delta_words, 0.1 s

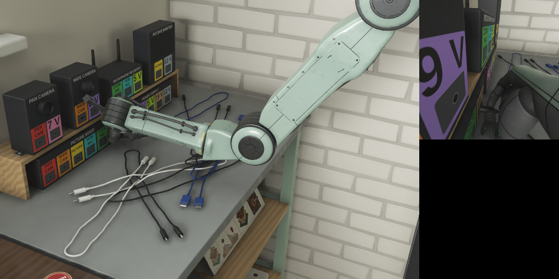R -245 688 1333, -40 83 39, 55 -12 82, 0, tips 20 43 128, 25 68 131, 8 53 83, -14 49 73. Base. Camera 707, 1 46 89, 100 -2 0

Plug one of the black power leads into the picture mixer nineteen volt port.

R right 2 up 1 tipaway 0 open 8t502494501i499509499m500501504r500499506 B500500500
